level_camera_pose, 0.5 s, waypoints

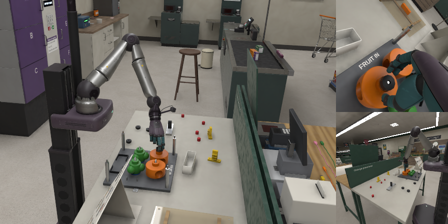R -16 848 1467, 0 100 0, 20 0 -98, 45, tips 13 17 124, 25 75 125, 7 79 126, -10 41 58, -22 41 53. Base. Camera 964, 1 40 91, 100 -4 0
R496712617500600500520500402045t500500500i500500500m500500500r500500500l500500500 B500500500

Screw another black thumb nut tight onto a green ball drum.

R491707642500600500563500422054t502494501i499506500m499502500r500499508l501499506
